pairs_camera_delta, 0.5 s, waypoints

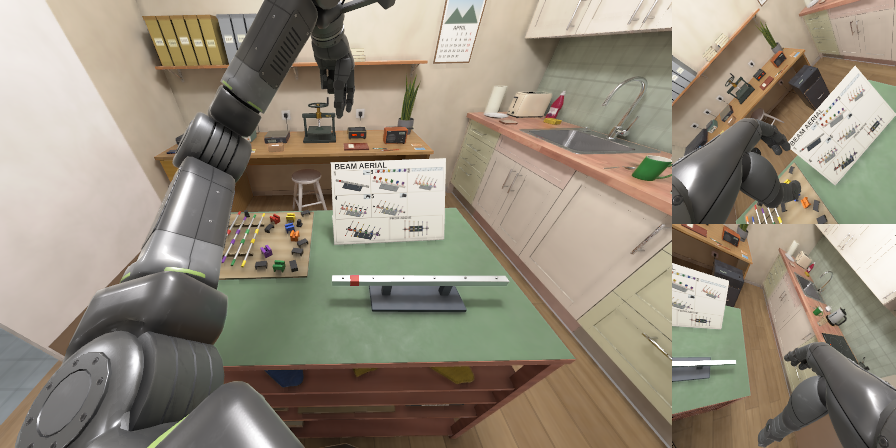R 374 -85 157, 2 79 61, 62 -49 62, 96, tips 15 -12 123, 21 106 124, 4 106 125, -13 107 122, -28 104 102. L 15 -264 510, 2 79 61, -23 60 -77, 45, tips 15 -16 124, 24 -75 125, 6 -77 125, -10 -40 66, -22 -39 60. Base. Head 38 36. Camera 555, -2 -79 -61

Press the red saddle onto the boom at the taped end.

R: position x=+0 y=+0 z=+1 | L: position x=-112 y=+73 z=+147 rotation rx=-0.8 ry=-20.9 rz=-16.3 grip=-2 thumb thumb_x=+0 thumb_y=-1 thumb_z=+0 index index_x=+0 index_y=+0 index_z=+0 middle middle_x=+1 middle_y=+2 middle_z=+0 ring ring_x=+0 ring_y=+0 ring_z=+1 little little_x=+0 little_y=+0 little_z=+0 | base forward=+0 left=+0 turn_left=+0.0
